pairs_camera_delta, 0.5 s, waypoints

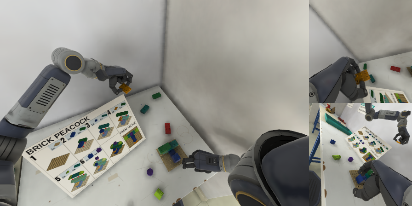R 167 295 580, -33 54 78, -91 -39 -12, 45, tips 15 17 124, 24 77 126, 7 77 126, -10 40 66, -21 39 59. L -131 -64 564, 18 62 76, -62 67 -41, 16, tips 17 -24 107, 18 -66 108, 6 -44 67, -10 -41 61, -22 -41 55. Base. Head -15 50. Camera 710, 0 -64 -77

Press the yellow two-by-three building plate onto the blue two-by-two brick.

R: position x=+1 y=+0 z=+0 grip=-1 thumb thumb_x=+0 thumb_y=+0 thumb_z=+0 ring ring_x=+0 ring_y=+0 ring_z=+0 little little_x=+0 little_y=+0 little_z=-1 | L: position x=+150 y=+111 z=+46 rotation rx=-8.2 ry=+6.9 rz=+7.4 grip=-3 thumb thumb_x=+0 thumb_y=-1 thumb_z=-1 index index_x=+1 index_y=+4 index_z=-2 middle middle_x=+0 middle_y=+0 middle_z=+0 ring ring_x=+0 ring_y=+0 ring_z=+0 little little_x=+0 little_y=+0 little_z=+0 | head pan=+0.1 tilt=+0.0
